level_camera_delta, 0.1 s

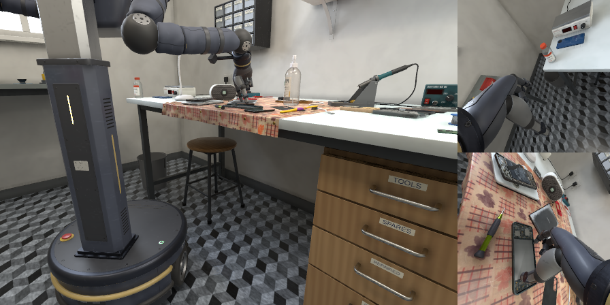R 59 64 931, 26 97 4, -16 0 99, 52, tips 15 1 125, 15 93 125, 6 44 74, -10 40 66, -21 39 60. L -711 -96 1278, 0 100 0, -8 0 -100, 72, tips 15 12 123, 15 -106 124, 6 -44 74, -10 -40 66, -22 -39 59. Base. Camera 856, 0 29 96, 100 0 0

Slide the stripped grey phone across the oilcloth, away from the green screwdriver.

R500506500500500500501t500500500i500500500m500500500r500500500l500500500 L500500500t500500500i500500500r500500500l500500500 B500500500
